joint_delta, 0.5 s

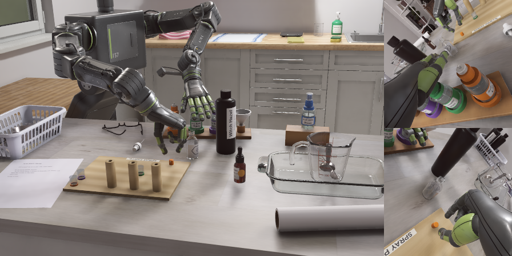R joints 84 44 -88 36 122 -67 -64, 628 -393 57, -1 1 -100, 67 75 0, 11, tips 14 28 125, 15 65 125, 7 44 74, -10 40 66, -21 39 59. L joints 101 3 -120 86 52 -29 69, 527 -139 49, 15 -11 -98, -68 71 -19, 29, tips 56 -104 74, 27 -143 97, 5 -153 102, -17 -145 97, -40 -122 85. Torso joints 424. Base. Camera 1344 -1300 512, -55 77 -32, 82 57 -3

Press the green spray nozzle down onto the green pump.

R501504499508499503503499t500500500i500500500m500500500r500500499l500500500 L497499499499500502501501t501500500m500500501r500500501 B500500500
